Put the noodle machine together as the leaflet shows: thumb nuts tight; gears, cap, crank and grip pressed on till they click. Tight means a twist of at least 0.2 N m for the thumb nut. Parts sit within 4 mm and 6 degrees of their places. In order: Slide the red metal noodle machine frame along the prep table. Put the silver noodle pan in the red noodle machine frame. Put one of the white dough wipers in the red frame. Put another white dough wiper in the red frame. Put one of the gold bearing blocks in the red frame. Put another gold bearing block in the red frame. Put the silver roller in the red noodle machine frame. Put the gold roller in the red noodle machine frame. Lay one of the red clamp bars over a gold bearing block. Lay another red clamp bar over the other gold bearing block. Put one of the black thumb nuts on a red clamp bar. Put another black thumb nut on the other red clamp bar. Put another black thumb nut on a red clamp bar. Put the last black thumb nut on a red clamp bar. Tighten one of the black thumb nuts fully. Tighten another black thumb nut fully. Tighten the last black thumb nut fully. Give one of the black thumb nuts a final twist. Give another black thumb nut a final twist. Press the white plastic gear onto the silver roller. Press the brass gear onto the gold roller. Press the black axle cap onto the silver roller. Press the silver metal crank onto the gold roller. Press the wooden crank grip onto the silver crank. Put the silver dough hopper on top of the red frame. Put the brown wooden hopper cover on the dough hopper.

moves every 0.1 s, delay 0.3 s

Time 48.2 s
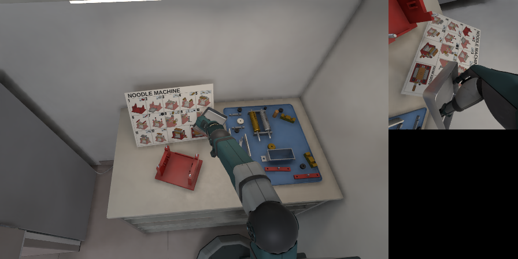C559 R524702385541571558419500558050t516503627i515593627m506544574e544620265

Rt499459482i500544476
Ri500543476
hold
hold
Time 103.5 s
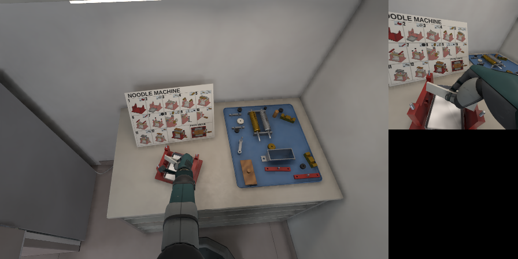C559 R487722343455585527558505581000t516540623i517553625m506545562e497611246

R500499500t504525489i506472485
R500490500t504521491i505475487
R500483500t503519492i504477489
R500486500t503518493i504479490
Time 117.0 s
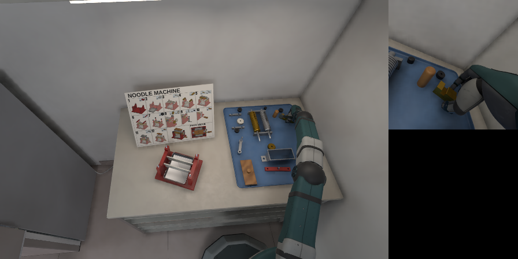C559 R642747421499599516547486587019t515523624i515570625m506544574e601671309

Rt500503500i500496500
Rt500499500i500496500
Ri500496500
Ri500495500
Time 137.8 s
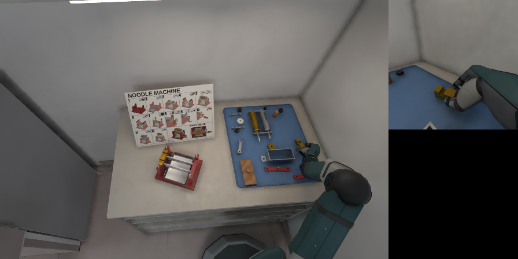C559 R647747375487574565593487534008t515532623i516564625m507545563e605638289

R500501500
R500500501496497498500t502511496i502487496
R500499502488493495500t501509497i501489497
R500498503481487491500t501507498i501490497
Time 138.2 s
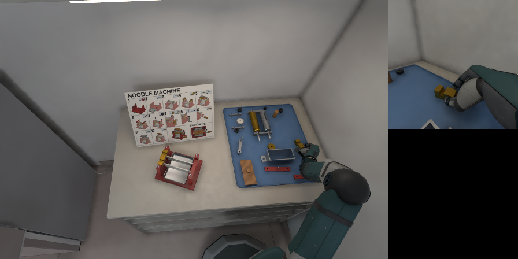C559 R647747375487574566593486534007t516532623i516565625m507545563e605639290

R499498504477482487500t500506498i501492497
R499498505476477483500i501493498
R498498505477473481500t498505499
R497498504479471478500i501494499
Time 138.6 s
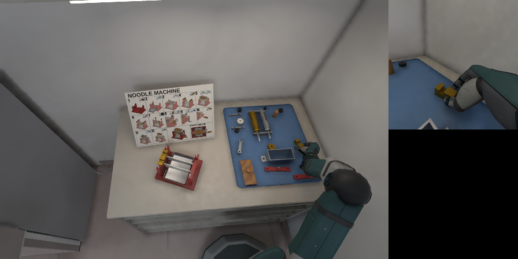C559 R647747375487586549586486548008t517531623i515565625m507545563e603636288

R496499503482469476500t498506499
R496500502485468473500t499508498
R495501502488468472500
R495502500492470471500
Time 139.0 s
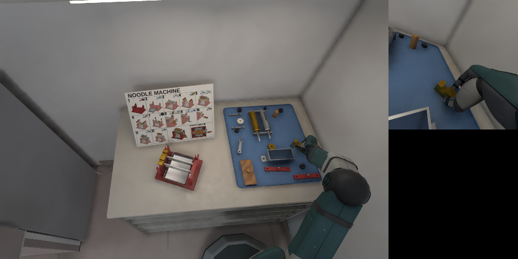C559 R647747375502599516556485581009t517531624i515565625m507545563e602636289

R495502499496473470500
R495502498499477472500
R495503499501482475500
R497503499501488482500t499503499i500496499
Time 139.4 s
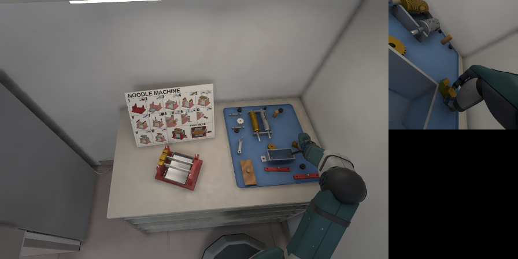C559 R647747376542590511504486599009t517532624i515566625m507545563e600636290

Rt501500500i499500500
R500501500500499498500t500497500i500502500
R500500500t500496500i500503500
Rt500497500
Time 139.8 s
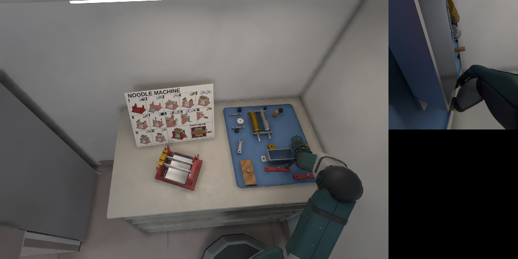C559 R646747375561576521483487598009t516531623i515567626m507545563e599637291

hold
Rt500498501m500499505
Rt499497501m500498507
Rm500498508
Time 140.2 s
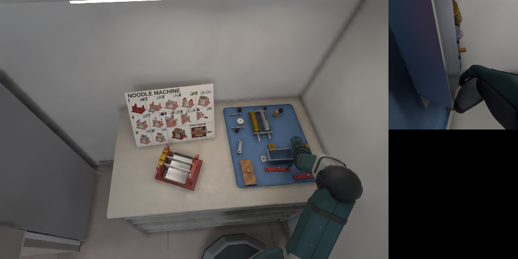C559 R646747375561576521483487598014t516528624i515570626m507545563e599637291

Rt499498500m500500505
Rm500501504
Rm500500502
Rm500500502
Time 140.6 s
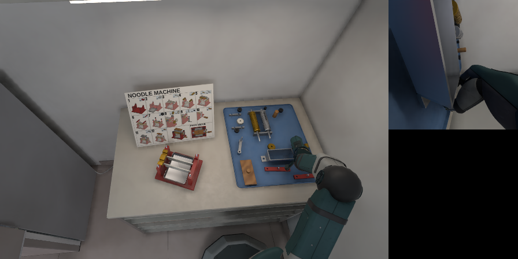C559 R646747375561576521483487598016t516525624i515570626m507543571e599637291

R500500501
R500500502
R500500503t500505500i501494500
hold
Ri501494500
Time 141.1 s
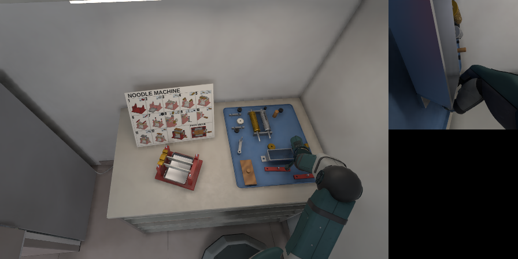C559 R646747376561576521483487598017t515524624i515570626m507543573e599637291

Rt500499500i500494500
R500500500t500501500i500498500
Rt501508498i501491497m500500499
Rt501517495i502485494m500500497
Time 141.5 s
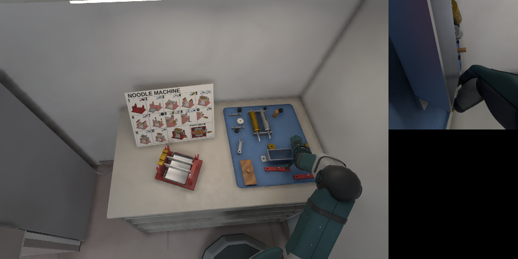C559 R646747376561576521483487598011t515527625i515564626m507543574e599637291

Rt502521494i503481493
Rm500500497
Rm500500497
Rm500500497
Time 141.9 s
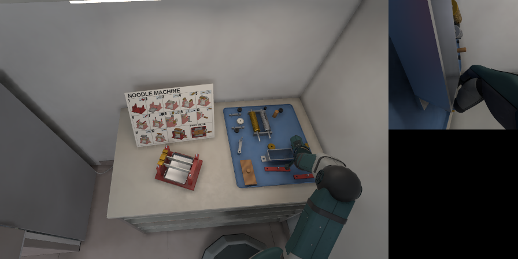C559 R646747376561576521483487598009t515529624i515562625m507543571e599637291

Rm500500497
hold
Rm500500497
hold
R499494500m500500497
R499485500
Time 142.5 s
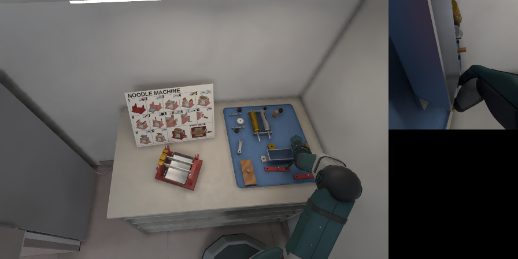C559 R646747376561576521483487598008t516529624i516562625m507543567e599637291

R497472500
R493462500500499500500m500501499
R484454501500497500500
R471450501500495500500
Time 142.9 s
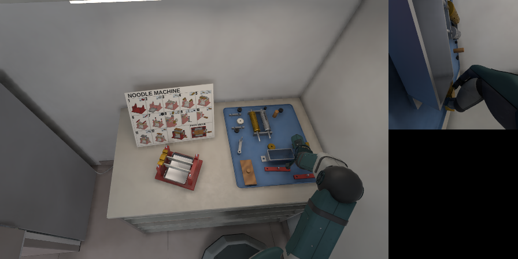C559 R646742376561576521483487598008t516529624i516562625m507543564e598633289

R459449500500493500500
R452452499500492500500
R451457497500492500500
R454463496500492500500
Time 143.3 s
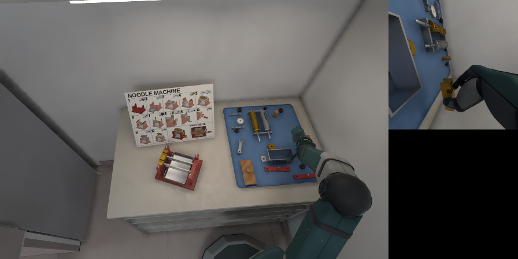C559 R635722377560576525476486596009t516529624i516562625m507544563e589621278

R460470496500493501500
R466476497500494501500
R476484497
R488492499500498500500
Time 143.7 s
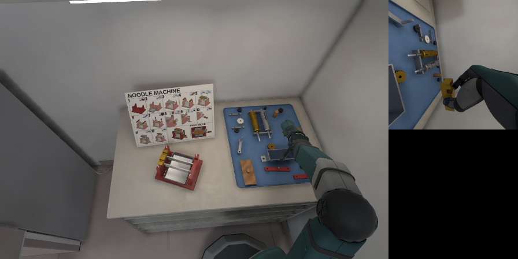C559 R616706375557576532466486593009t516529624i516562625m507544563e580613266

hold
hold
hold
R499499499 B500500501
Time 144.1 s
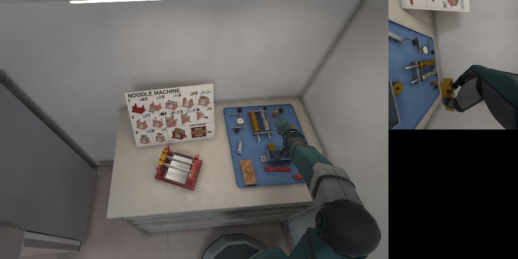C559 R610702375555576534462486592009t516529624i516562625m507544563e577611263

B500500508
B500500518
B500500528
R499499500 B500500537
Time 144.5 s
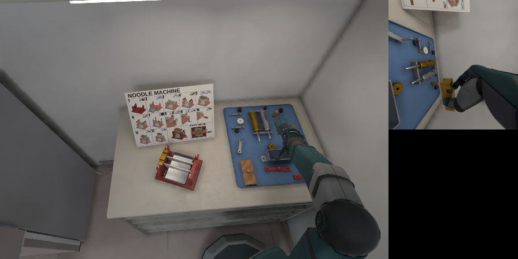C559 R609702375555576534462486591009t516529624i516562625m507544563e577611263

B500500546
R499499500 B500500555
R499499500500500500500 B500500562
B500500568
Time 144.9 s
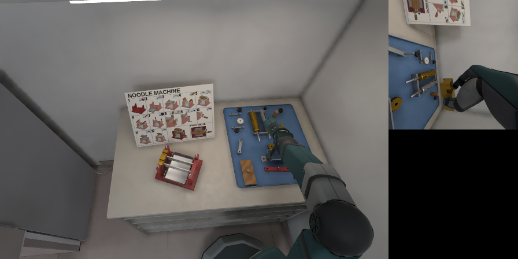C559 R590702378550576541451486586009t516529624i516562625m507544563e572611262

B500500573
B500500578
R499499499 B500500582
B500500584
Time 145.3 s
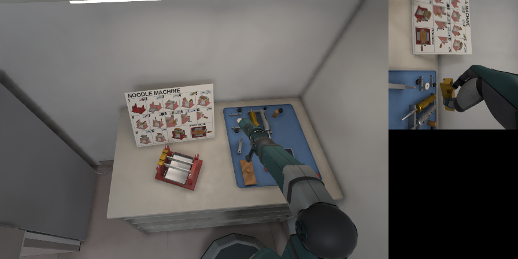C559 R557702377541576550435486574009t516529624i516562625m507544563e564611261

B500500585
B500500585
B500500584
B500500582
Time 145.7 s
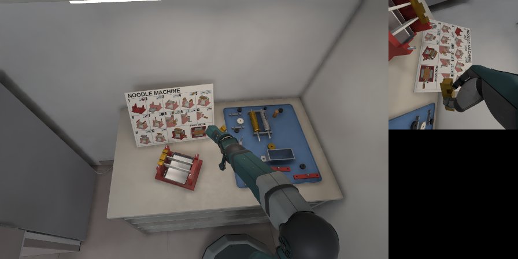C559 R524702369529576558420486559009t516529624i516562625m507544563e555611256

B500500578
B500500574
B500500568
B500500561
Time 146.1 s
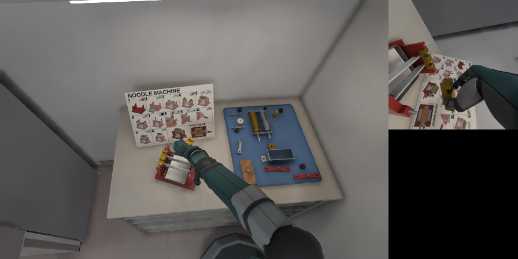C559 R491702352515576563409486538009t516529624i516562625m507544563e547611250

R500500500 B500500554
B500500546
R501499500 B500500537
B500500528
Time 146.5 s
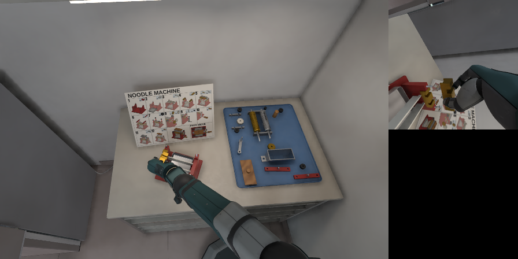C559 R468702334503576564403486521009t516529624i516562625m507544563e541611244

B500500518
R500500500 B500500509
R500500501 B493500502
B479500500
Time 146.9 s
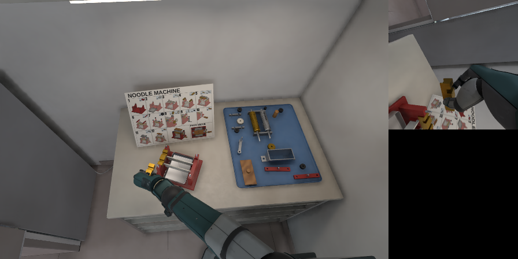C559 R459702324498576565402486513009t516529624i516562625m507544563e540611240

B467500499
B464500500
B472500500
B487500499
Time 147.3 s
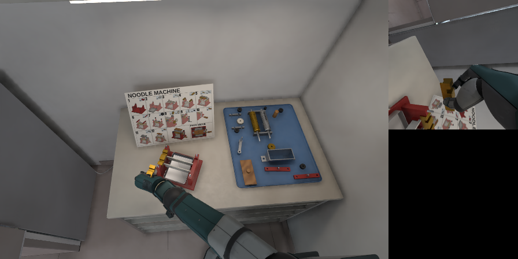C559 R465703325498576565402486512009t516529624i516562625m507544563e547611241

B498500493
B502500485
B501500474
R503498501 B500500465
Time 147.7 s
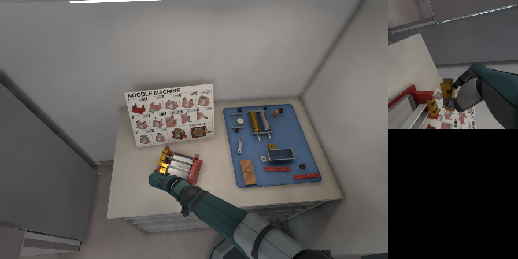C559 R473702326498576565402486513009t516529624i516562625m507544563e554611242

B500500456
B500500448
B500500439
R501499501500500500500 B500500433
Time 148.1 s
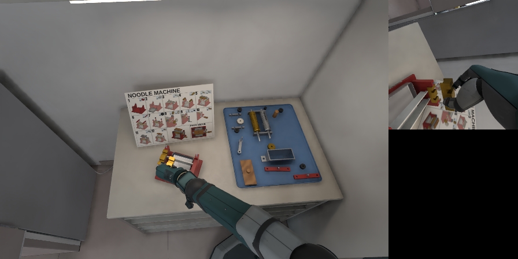C559 R484702337504576565403486522009t516529624i516562625m507544563e556611245

B500500427
B500500423
B500500419
B500500417
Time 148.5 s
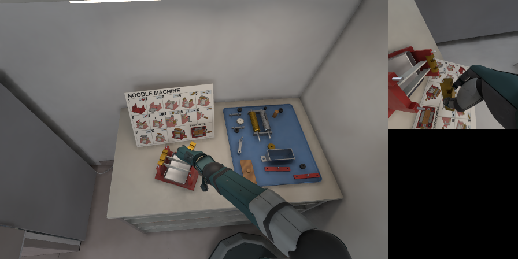C559 R508702355516576563409486540009t516529624i516562625m507544563e561611251

B500500415
B500500414
B500500415
B500500418
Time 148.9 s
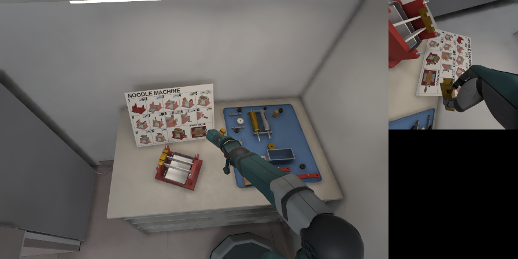C559 R547702373532576556424486563009t516529624i516562625m507544563e570611258

Rt501520493i502483494m500501500 B500500422
B500500426
B500500431
B500500438
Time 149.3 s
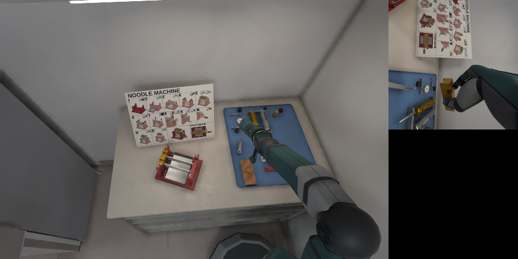C559 R584702379545576547440486579009t516529624i515562625m507545563e579611262

B500500445
B500500454
B500500462
R499500500 B500500471
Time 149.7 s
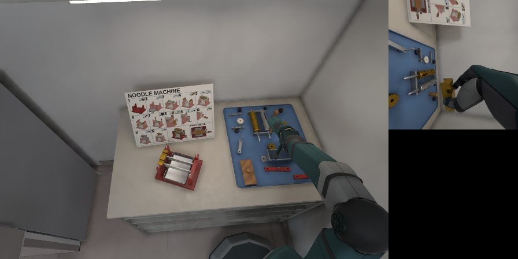C559 R609702378551576539453486587009t516530624i515562625m507545563e587611263

B500500481
R499499499 B500500491
R499499499
hold
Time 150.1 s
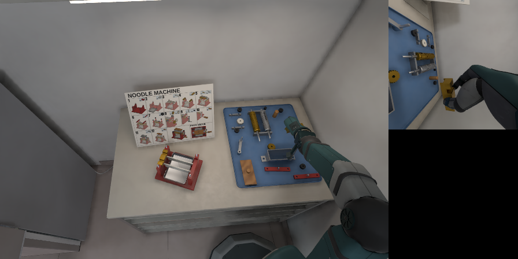C559 R623703376555576534462486591009t515530624i515562625m507545563e591611264

hold
R500499500
hold
hold
hold
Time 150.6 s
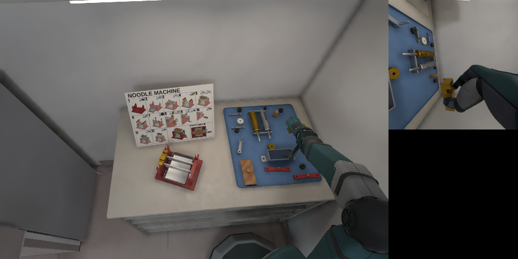C559 R623702376555576534462486591009t515530624i515562625m507545563e591611264

R490499501499497499500
R478499503498495499500
R465499504498492499500
R455500504498490498500
R443500502498487498500
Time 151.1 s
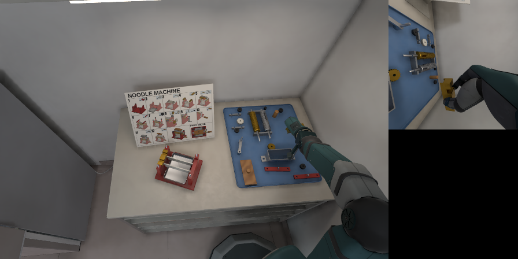C559 R619702377554576535458488590009t515530624i515562625m507545563e590611264

R434500500498486498500
R427501497498484498500
R424501494498483498500
R423501489498483498500
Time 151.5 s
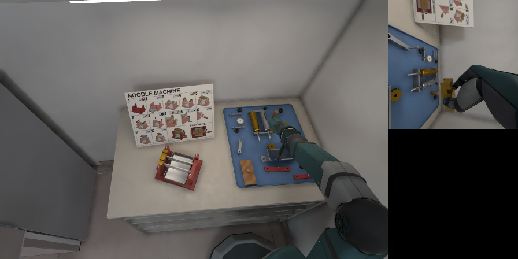C559 R593703378549576543441492580009t515530624i515562625m507545563e585610263

R423502485498483498500
R424503481499483498500
R425504477499483498500
R427504472499483498500
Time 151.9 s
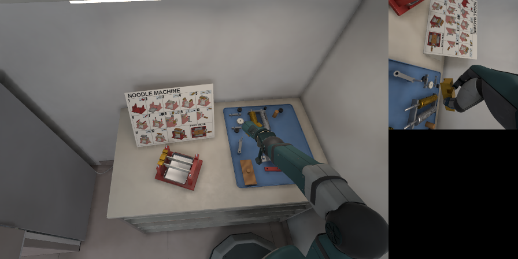C559 R563704373540575552423497564009t515530624i515562625m507545563e579610260

R428505468498482498500
R430507465499482497500
R433509462499482497500
R440511461499484498500
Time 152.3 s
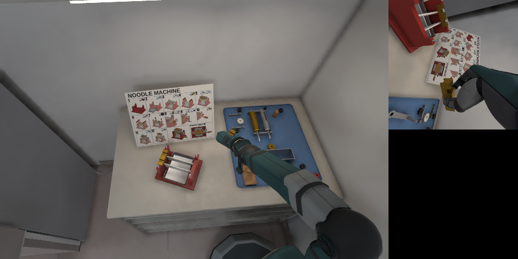C559 R534706362529575559410501543009t515530624i515562625m507545563e574609258

R448512463499486498500
R458515468499488498500
R468517474499490498500
R480519483500494499500
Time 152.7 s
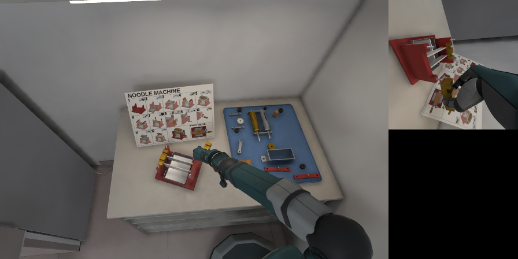C559 R511711348519575564403505522009t516530624i515562625m507545563e568609256

R490518491500497499500
R496511496
hold
R499499499500500500500
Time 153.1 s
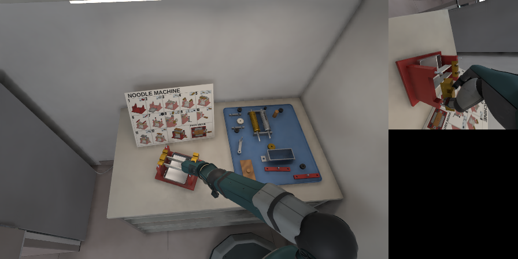C559 R505718342515574565401507515009t516530624i515562625m507545563e564611258

hold
hold
R500502500500499499500
R500505499
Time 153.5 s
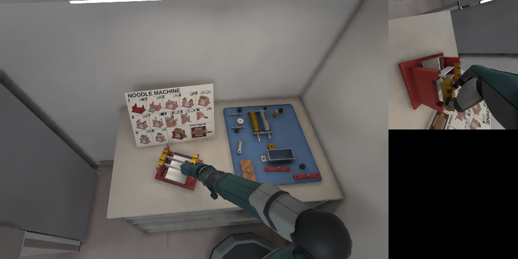C559 R504719342515575565401508514009t516530624i515562625m507545563e563611258

R500506499500499499500
R500505500
hold
hold
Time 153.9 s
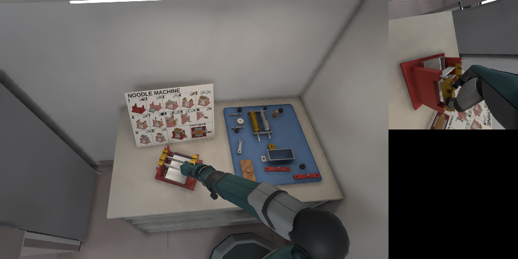C559 R504720342515574565401509513009t516530624i515562625m507545563e562612259

R500499498
R500500497
Rt500519493
hold
